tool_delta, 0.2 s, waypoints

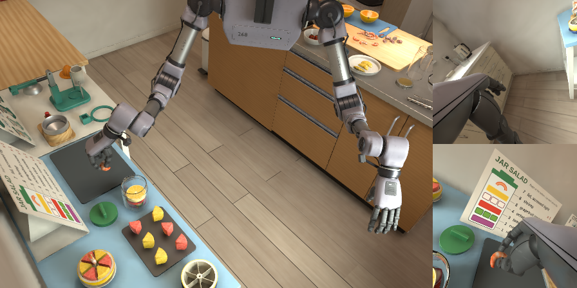R -368 1006 873, -2 100 -1, -93 -2 -38, 3, tips 14 33 124, 21 56 126, 5 45 63, -12 42 56, -28 39 51. L 533 969 670, 0 100 0, 15 0 99, 96, tips 15 12 123, 26 -105 124, 5 -106 125, -16 -106 122, -40 -102 103. Base. Camera 1144, 3 71 70, 100 -4 0

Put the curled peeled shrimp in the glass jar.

R536463491502500501497t502508498i499490496m500500500r500501500l500501499 L500500500 B500500500
